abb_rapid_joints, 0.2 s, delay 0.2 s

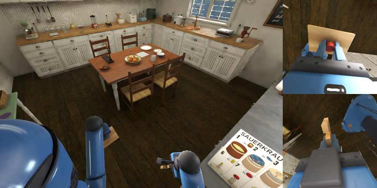R joints -32 -6 133 0 -114 96, 357 -42 144, 19 12 -98, -88 -43 -22, 15. L joints 30 -6 133 0 -114 -150, 362 380 143, 19 11 -97, 85 -51 11, 29. Torso joints 816. Base. Head 22 42. Camera 109 34 833, 69 28 -67, 37 -93 0
T_ROB_R: MoveAbsJ [-31.8,-5.9,132.9,0.2,-114.1,95.9], vmax, fine, tool0;
T_ROB_R: g_MoveTo 15.4;
T_ROB_L: MoveAbsJ [30.1,-6.2,133.2,0.1,-114.0,-150.4], vmax, fine, tool0;
T_ROB_L: g_MoveTo 28.9;
Set_torso [815.5];
Set_base [0.0,0.0,0.0];
Set_head [22.0,42.0];

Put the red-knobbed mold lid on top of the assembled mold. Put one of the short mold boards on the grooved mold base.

T_ROB_R: MoveAbsJ [-31.5,-6.2,133.2,0.3,-114.0,95.7], vmax, fine, tool0;
T_ROB_R: g_MoveTo 0.0;
T_ROB_L: MoveAbsJ [29.8,-6.4,133.6,0.0,-114.1,-150.2], vmax, fine, tool0;
T_ROB_L: g_MoveTo 0.0;
Set_base [28.3,43.5,0.0];
